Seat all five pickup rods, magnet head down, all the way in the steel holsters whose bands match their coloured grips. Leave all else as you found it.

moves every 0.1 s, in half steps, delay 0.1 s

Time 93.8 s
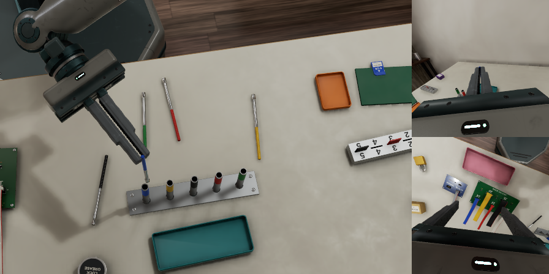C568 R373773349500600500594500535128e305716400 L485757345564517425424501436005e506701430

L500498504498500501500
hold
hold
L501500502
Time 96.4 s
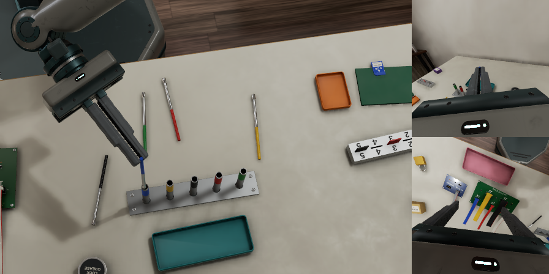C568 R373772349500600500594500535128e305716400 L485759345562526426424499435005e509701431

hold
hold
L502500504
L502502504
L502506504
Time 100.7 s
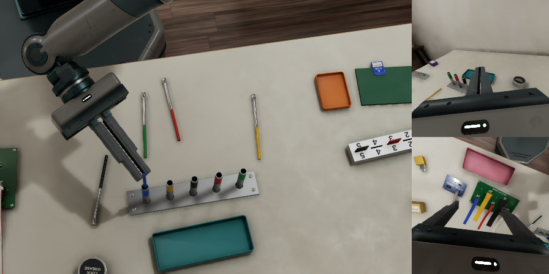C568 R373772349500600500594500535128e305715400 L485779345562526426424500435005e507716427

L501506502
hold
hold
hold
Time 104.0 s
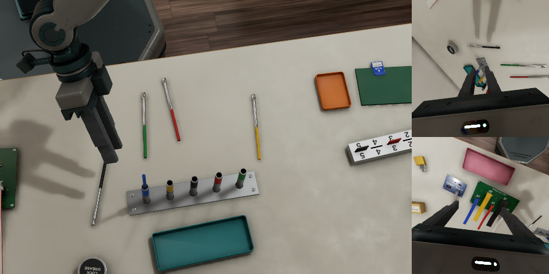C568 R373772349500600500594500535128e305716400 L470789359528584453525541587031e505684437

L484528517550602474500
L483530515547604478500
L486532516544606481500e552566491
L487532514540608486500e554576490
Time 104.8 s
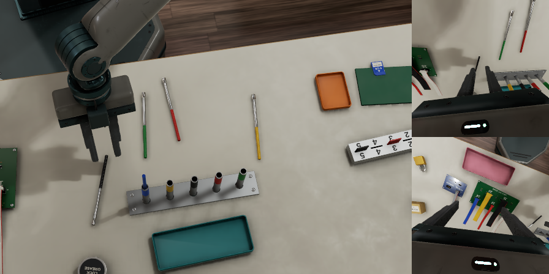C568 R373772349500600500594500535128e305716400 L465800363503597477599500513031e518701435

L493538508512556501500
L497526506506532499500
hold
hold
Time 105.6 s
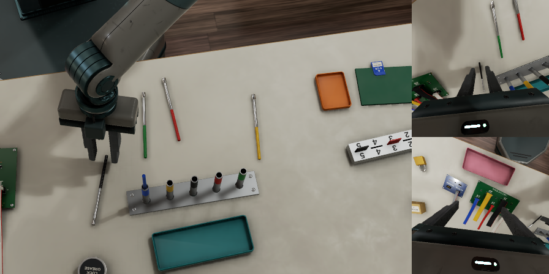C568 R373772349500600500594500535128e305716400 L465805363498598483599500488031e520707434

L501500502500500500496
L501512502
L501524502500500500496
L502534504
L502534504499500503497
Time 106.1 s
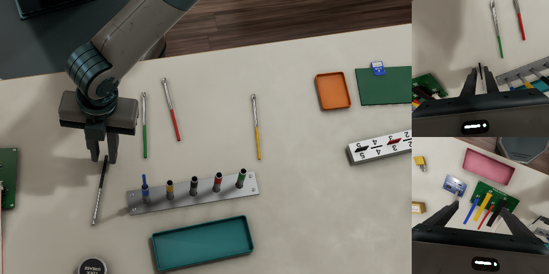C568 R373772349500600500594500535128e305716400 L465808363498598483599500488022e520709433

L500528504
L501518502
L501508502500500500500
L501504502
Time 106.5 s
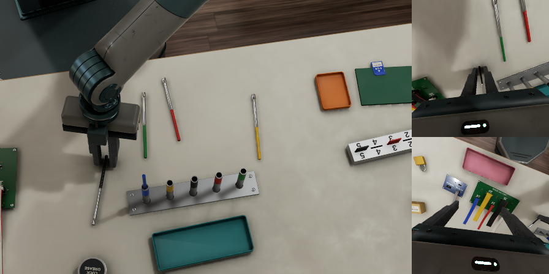C568 R373772349500600500594500535128e305716400 L465812363497598483599501488019e520712433

hold
hold
L499500503500500500481
hold
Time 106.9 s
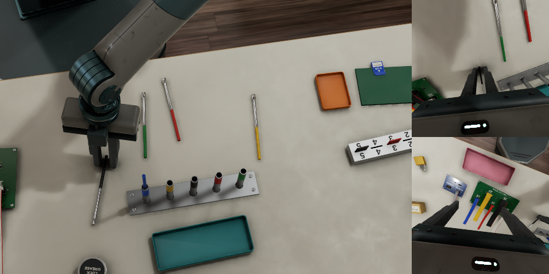C568 R373772349500600500594500535128e305716400 L465812363498599483599500488015e520712433

L499500503
hold
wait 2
L502472504e499484503
L504440503e502466508
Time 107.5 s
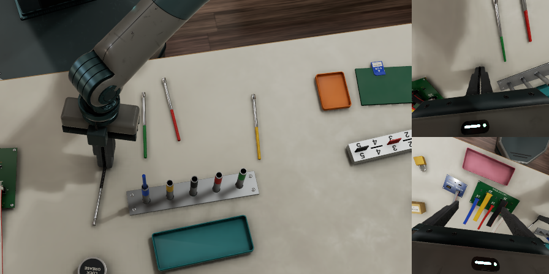C568 R373772349500600500594500535128e305716400 L465812363498599483599500488005e520712433

L512390498e507438517
L521358496498498501500
L534344491496482500500
L542352489490462498500
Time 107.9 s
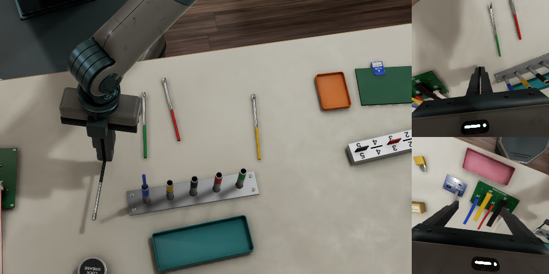C568 R373772349500600500594500535128e305716400 L466796363498598482599500489005e522700436

L545376488486438498500
L545400488479418499500e488418529
L544424489472406503500e480422526
L540438490467398506500
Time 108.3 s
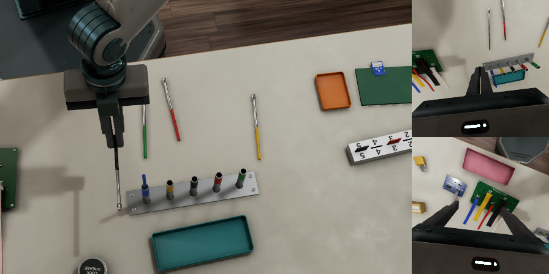C568 R373772349500600500594500535128e305716400 L474776360506597475597500524005e521686442

L538448491462398509500
L540452490457398513500
L539456489455400517500
L539460489449400520500
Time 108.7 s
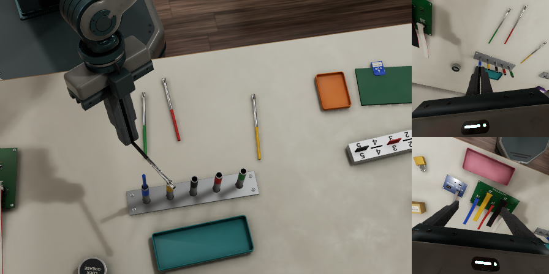C568 R373772349500600500594500535128e305716400 L480768358519590462569515571005e518676446

L540464490447402523500
L540466490443404525500e490488503
L542468489439408530500e500500500
L542472489435410532500e502508495
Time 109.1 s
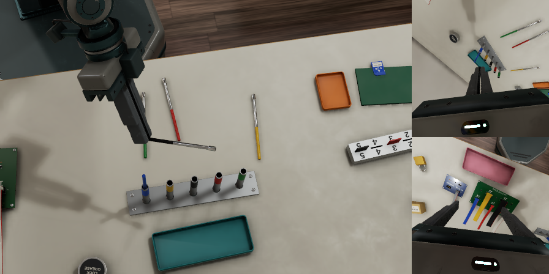C568 R373772349500600500594500535128e305716400 L486762356533581451520545587005e516672448

L542476489430414534500e499510494
L540478490427418538500e499514489
L539480489424422540500
L537482490421426543500
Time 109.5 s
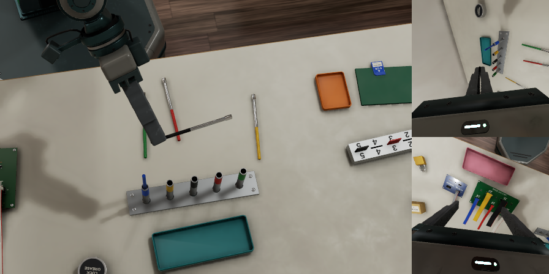C568 R373773349500600500594500535128e305716400 L493759354545567441470573561005e516673447

L537486490418430545500
L536488490416434546500
L536490490412438548500
L532490492409442550500e514566470
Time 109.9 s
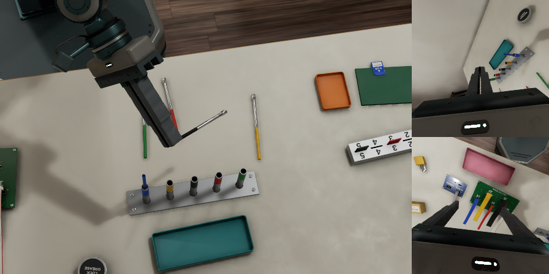C568 R373772349500600500594500535128e305716400 L499757351554551434436577507005e519680444

L530494493407448551500e514574470
L529496494405454552500e514580470
L527500495407460551500e508576471
L525500496411468546500e507574474
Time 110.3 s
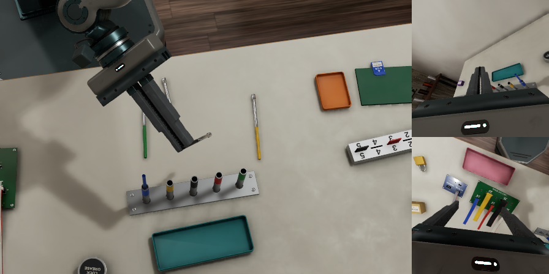C568 R373773349500600500594500535128e305716400 L503756350563533429424545453005e522692439

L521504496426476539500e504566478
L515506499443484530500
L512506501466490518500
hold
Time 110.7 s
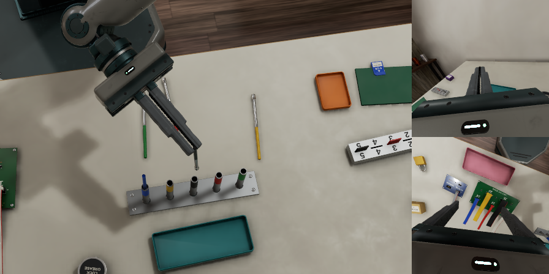C568 R373772349500600500594500535128e305716400 L506757349567518428426504433005e523701437

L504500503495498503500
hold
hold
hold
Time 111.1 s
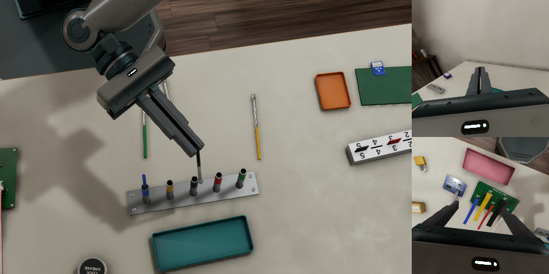C568 R373772349500600500594500535128e305716400 L507757349568516428427500432005e523702437

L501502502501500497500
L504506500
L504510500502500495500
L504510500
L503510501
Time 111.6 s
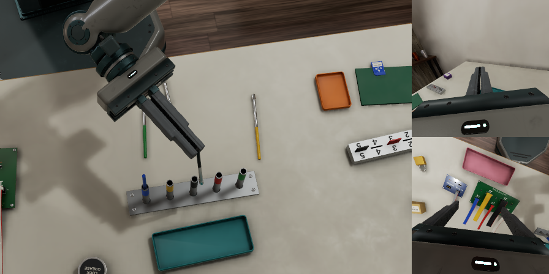C568 R373772349500600500594500535128e305716400 L507759348568516428427502432005e522703436

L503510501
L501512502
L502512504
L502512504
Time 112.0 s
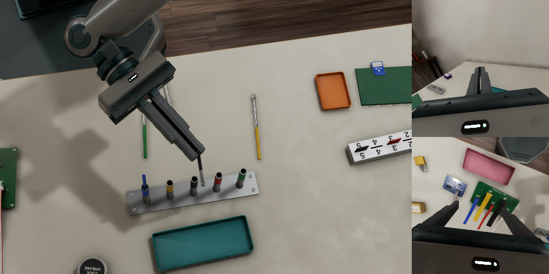C568 R373772349500600500594500535128e305716400 L507761348568515428427503432005e522704435

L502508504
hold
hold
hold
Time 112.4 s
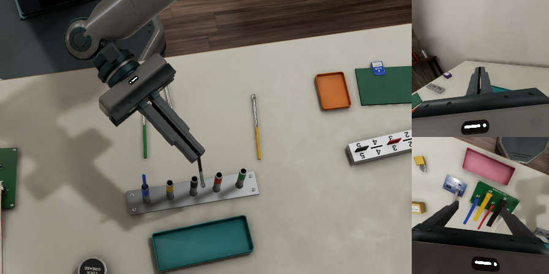C568 R373772349500600500594500535128e305716400 L508762348568515428427503432005e522705435

L501486502
L501476502501500502500
L500476504505500504500
L500482504507500510500
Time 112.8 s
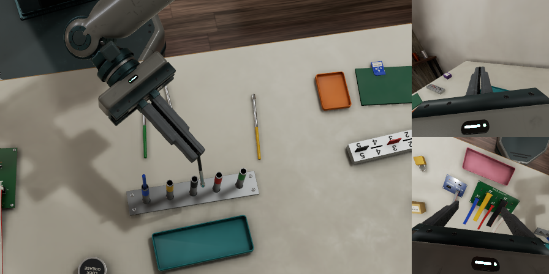C568 R373772349500600500594500535128e305716400 L507760348568516428427502432005e523704436

L500490504511500512500
L499492503510500515500
L499494503508500511500
L500496504507500510500
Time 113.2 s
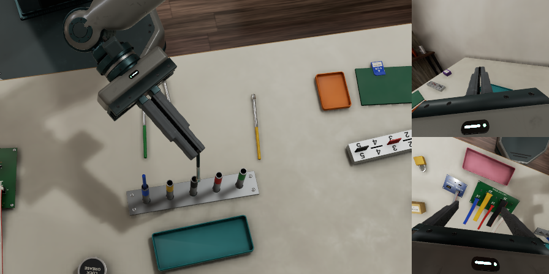C568 R373772349500600500594500535128e305716400 L507759348566525430427501432005e525701438

hold
hold
hold
hold
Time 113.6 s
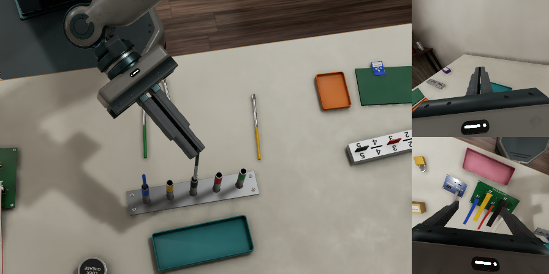C568 R373772349500600500594500535128e305716400 L507759348566528430427501432005e526701438

L501500502
L499502503499500503500
L500506504500500504500
L500506504
L502506504
L502506504
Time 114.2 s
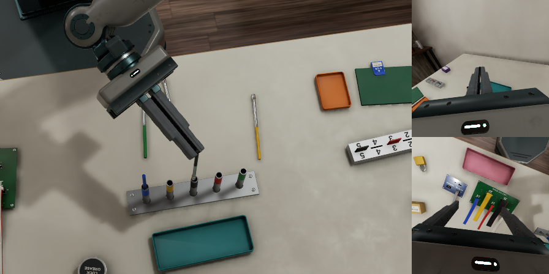C568 R373772349500600500594500535128e305716400 L507760348565530430427500432005e526702438

L502508504e493504495
L502510504
L501498502
L503498501
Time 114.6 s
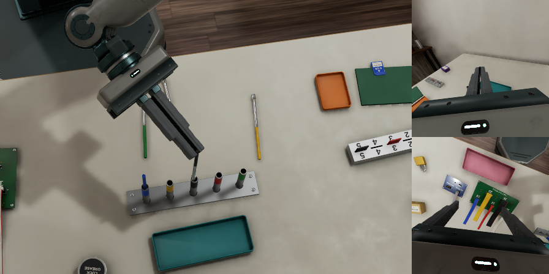C568 R373772349500600500594500535128e305716400 L507760349565529430427499432005e526701438

hold
hold
hold
hold
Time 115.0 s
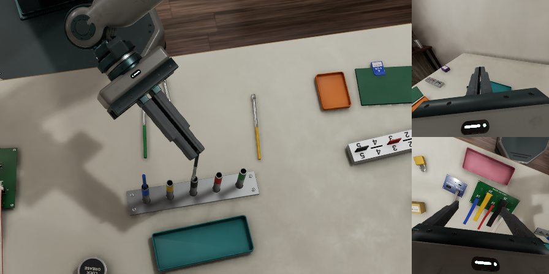C568 R373772349500600500594500535128e305716400 L507760348565530430427500432005e526701438

Le501510497
L501494502
L502492504
hold
L502494504499500498500
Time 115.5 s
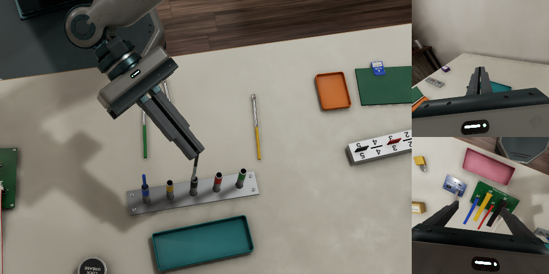C568 R373772349500600500594500535128e305716400 L507760348565530430427500432005e526701438

L502500504
L502504504
L502506504
L501506502
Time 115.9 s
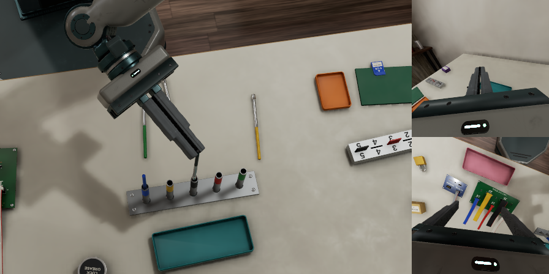C568 R373772349500600500594500535128e305716400 L507760348565529430427500432005e526702438

L501508502
L501510502
hold
hold
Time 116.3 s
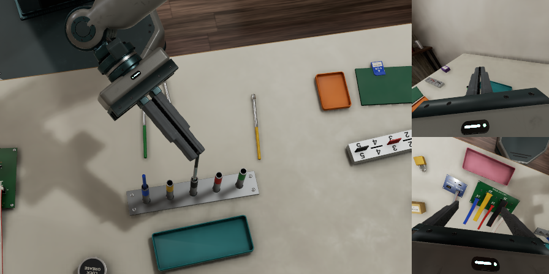C568 R373772349500600500594500535128e305716400 L507762348565529430427500432005e526703438

hold
hold
L500508504
L500520504
L502540504497500499500
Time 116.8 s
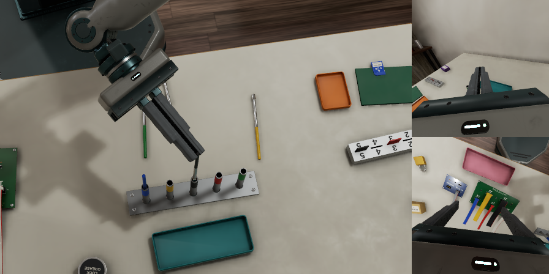C568 R373772349500600500594500535128e305716400 L507763348565529430427500432005e526704438

L502554504
L502564504
L499566503e490546485
L499560503
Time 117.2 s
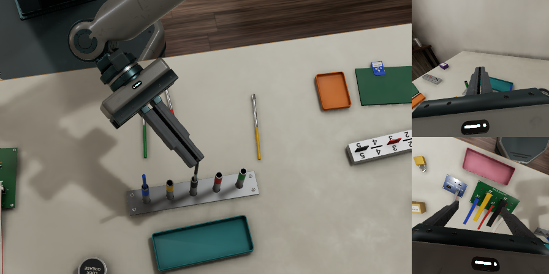C568 R373772349500600500594500535128e305716400 L507773348566528430427500432005e525711435

L499550503
L502536504
L502524504
L502512504
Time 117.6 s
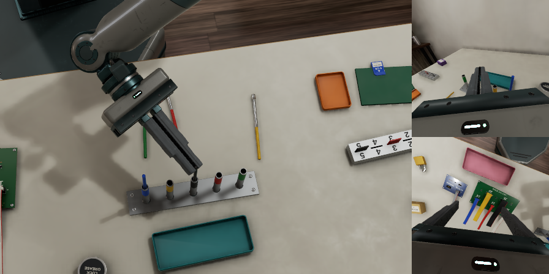C568 R373772349500600500594500535128e305716400 L507780348566528430427500432005e524716434

L501506502
hold
L501506502
hold
hold
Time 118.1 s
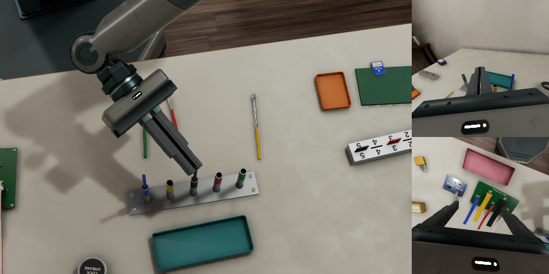C568 R373772349500600500594500535128e305716400 L507780348566527430427500432005e524716434

L502504504501500502517
L502502504
hold
hold
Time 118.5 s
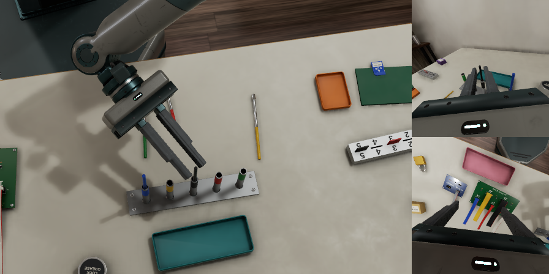C568 R373773349500600500594500535128e305716400 L507781348566528430427500432022e524716434

hold
hold
L501498502
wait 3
L486488516508502503500
